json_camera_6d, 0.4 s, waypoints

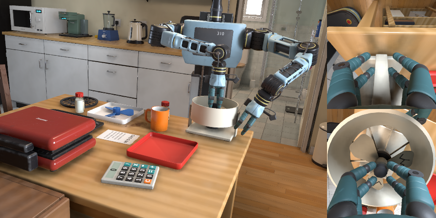R 221 -23 1312, -7 95 30, -7 30 -95, 21, tips 18 -18 131, 19 19 131, -19 19 131, -19 -18 131. L 332 78 1295, -46 78 43, -39 26 -88, 45, tips 19 31 131, 19 -30 131, -19 -21 131, -19 21 131. Base. Camera 498, 6 -95 -30
{"right": {"position": [0.221, -0.023, 1.312], "rotation": [0.995, 0.086, -0.051, -0.075, 0.299, -0.951], "gripper": 0.021, "thumb": [0.018, -0.018, 0.131], "index": [0.019, 0.019, 0.131], "middle": [-0.019, 0.019, 0.131], "ring": [-0.019, -0.018, 0.131]}, "left": {"position": [0.332, 0.078, 1.295], "rotation": [0.798, 0.573, -0.187, -0.391, 0.256, -0.884], "gripper": 0.045, "thumb": [0.019, 0.031, 0.131], "index": [0.019, -0.030, 0.131], "middle": [-0.019, -0.021, 0.131], "ring": [-0.019, 0.021, 0.131]}, "base": [0.000, 0.000, 0.000]}

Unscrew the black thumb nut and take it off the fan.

{"right": {"position": [0.221, -0.022, 1.312], "rotation": [0.342, 0.307, -0.888, -0.938, 0.046, -0.345], "gripper": 0.021, "thumb": [0.018, -0.018, 0.131], "index": [0.019, 0.019, 0.131], "middle": [-0.019, 0.019, 0.131], "ring": [-0.019, -0.018, 0.131]}, "left": {"position": [0.332, 0.080, 1.296], "rotation": [0.799, 0.570, -0.188, -0.392, 0.257, -0.883], "gripper": 0.045, "thumb": [0.019, 0.031, 0.131], "index": [0.019, -0.031, 0.131], "middle": [-0.019, 0.000, 0.123], "ring": [-0.019, 0.001, 0.123]}, "base": [0.000, 0.000, 0.000]}
